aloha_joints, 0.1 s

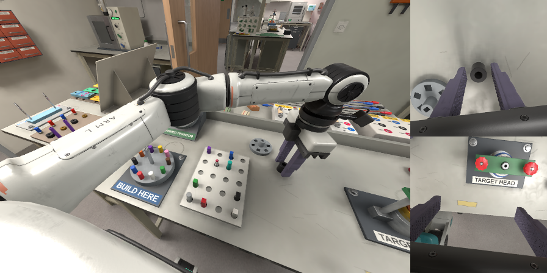R joints 132 67 -94 112 -60 115 -129, 338 -324 203, 0 0 -100, 0 -100 0, 128. L joints 94 -10 -87 60 92 -94 -2, 471 -107 22, 0 0 -100, -95 -31 0, 42. Torso joints 309. Base. Head 21 43. Camera 147 30 383, 68 27 -68, 36 -93 0
[1.645, -0.172, -1.510, 1.052, 1.611, -1.647, -0.030, 0.33, 2.297, 1.173, -1.637, 1.946, -1.056, 2.013, -2.259, 1.00, 0.309, 0.000, 0.000, 0.000, 0.372, 0.751]

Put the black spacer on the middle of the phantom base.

[1.645, -0.172, -1.510, 1.051, 1.611, -1.647, -0.030, 0.14, 2.297, 1.173, -1.637, 1.946, -1.056, 2.013, -2.259, 1.00, 0.309, 0.000, 0.000, 0.000, 0.373, 0.751]
